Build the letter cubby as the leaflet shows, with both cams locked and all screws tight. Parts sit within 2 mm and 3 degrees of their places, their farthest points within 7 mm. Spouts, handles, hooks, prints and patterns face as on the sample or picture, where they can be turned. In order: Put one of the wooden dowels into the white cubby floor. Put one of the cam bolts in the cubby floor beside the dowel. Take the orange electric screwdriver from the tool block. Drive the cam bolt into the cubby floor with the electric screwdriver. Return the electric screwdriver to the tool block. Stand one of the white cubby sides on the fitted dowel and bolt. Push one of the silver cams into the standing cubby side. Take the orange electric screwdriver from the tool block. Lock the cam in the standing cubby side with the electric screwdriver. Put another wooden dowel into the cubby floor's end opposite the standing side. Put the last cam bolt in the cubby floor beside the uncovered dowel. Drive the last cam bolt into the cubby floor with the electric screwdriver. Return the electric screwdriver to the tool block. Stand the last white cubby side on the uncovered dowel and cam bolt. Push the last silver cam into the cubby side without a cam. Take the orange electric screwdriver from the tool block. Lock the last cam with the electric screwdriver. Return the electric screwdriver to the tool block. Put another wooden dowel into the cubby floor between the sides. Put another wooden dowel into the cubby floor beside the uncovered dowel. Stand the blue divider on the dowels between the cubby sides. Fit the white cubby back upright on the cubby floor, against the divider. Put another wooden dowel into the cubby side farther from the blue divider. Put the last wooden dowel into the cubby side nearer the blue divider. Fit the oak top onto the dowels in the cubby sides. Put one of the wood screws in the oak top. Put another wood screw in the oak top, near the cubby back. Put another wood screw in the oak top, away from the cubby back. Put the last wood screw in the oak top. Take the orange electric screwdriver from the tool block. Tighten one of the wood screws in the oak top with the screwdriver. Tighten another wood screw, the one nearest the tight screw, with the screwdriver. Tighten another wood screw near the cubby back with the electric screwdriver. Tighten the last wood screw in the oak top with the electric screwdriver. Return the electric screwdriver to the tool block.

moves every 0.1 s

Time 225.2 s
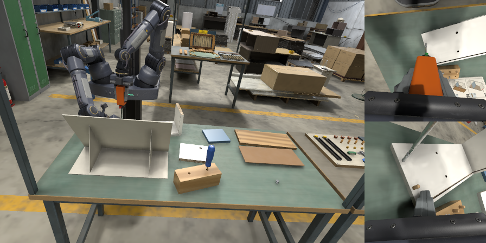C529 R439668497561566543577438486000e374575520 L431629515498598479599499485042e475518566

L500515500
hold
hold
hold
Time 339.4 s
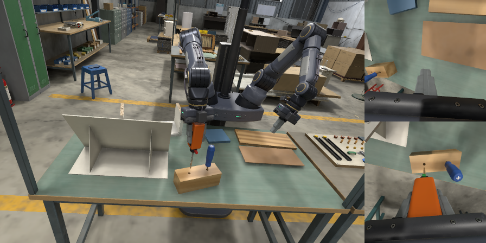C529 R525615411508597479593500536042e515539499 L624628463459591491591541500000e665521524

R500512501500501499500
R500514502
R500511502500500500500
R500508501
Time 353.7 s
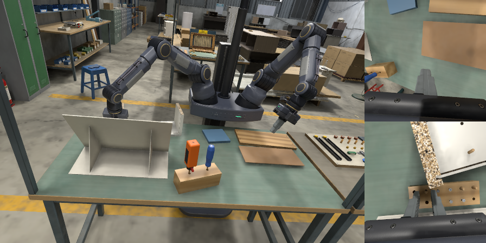C529 R434658483499597526600500502022e480555512 L624628463459591491591541500000e665521524

R501516501
R501511501
R501508501
R500504501
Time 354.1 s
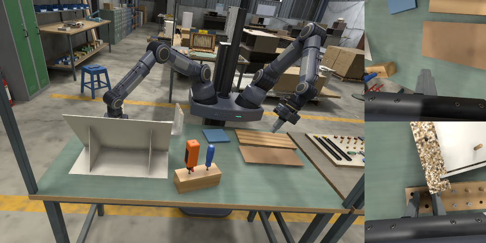C529 R434664483499597526600500502022e479559511 L624628463459591491591541500000e665521524

R501501501
hold
R501499501500500500478
hold
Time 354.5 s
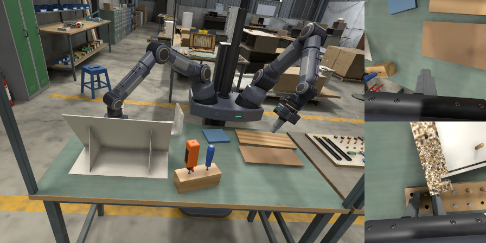C529 R434664483499597526600500502022e479559511 L624628463459591491591541500000e665521524

hold
hold
hold
hold
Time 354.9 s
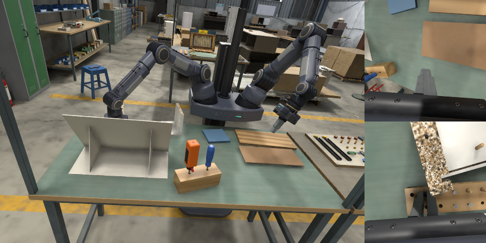C529 R434664483499597526600500502006e479559511 L624628463459591491591541500000e665521524

hold
hold
R501487501
R501475499
R502471491
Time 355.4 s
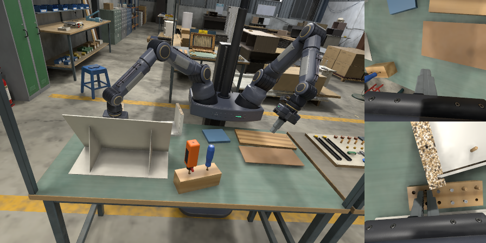C529 R434658482499597526600500502006e480556512 L624628463459591491591541500000e665521524

R505473483
R515473484
R526470490
R533476512
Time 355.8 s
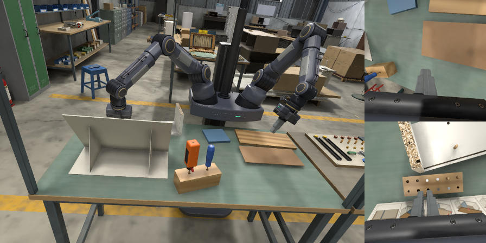C529 R444645479499597526600501502006e487545514 L624628463459591491591541500000e665521524

R534484534
R531492546
R527498549
R523503551501500500500
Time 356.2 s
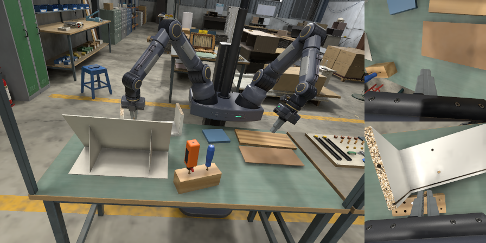C529 R454644497499597525600501502006e491534524 L624628463459591491591541500000e665521524

R520506552
R516510552
R512513550
R508516543
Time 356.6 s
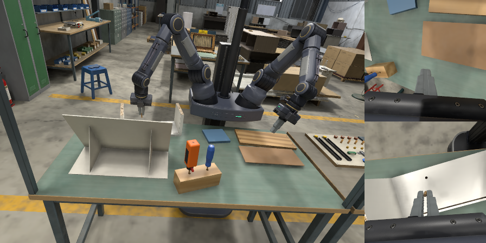C529 R460649519499597526600501502006e493528533 L624628463459591491591541500000e665521524

R504518532
R502521517
R501522506
R500513501
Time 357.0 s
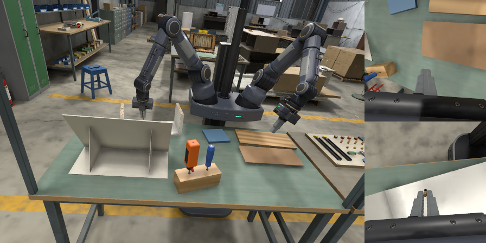C529 R460658525499596526600500502006e490531531 L624628463459591491591541500000e665521524

R500503501
hold
R501499501
R501501500
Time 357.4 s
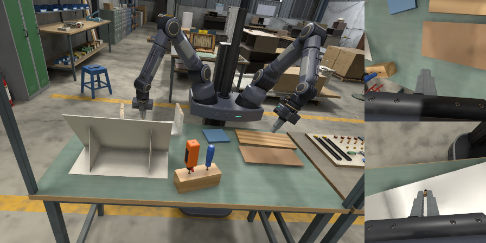C529 R460658525499596526600501502006e489532531 L624628463459591491591541500000e665521524

R501507500
R500512501500500499500
R500513501
R501510501
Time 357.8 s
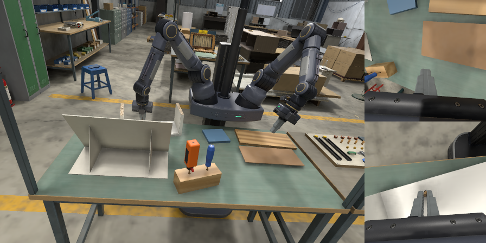C529 R460663525500596527600500502006e487535528 L624628463459591491591541500000e665521524

R501508500
R501506501
R501505501
R501505501499500500500
hold
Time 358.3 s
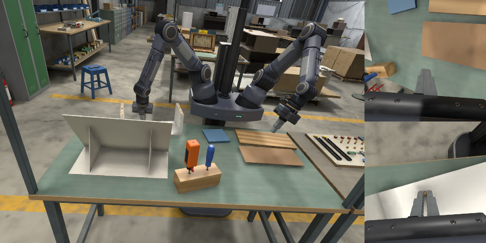C529 R460664525500596526600500502006e486536527 L624628463459591491591541500000e665521524

hold
R500504501
R499503501
R499502502
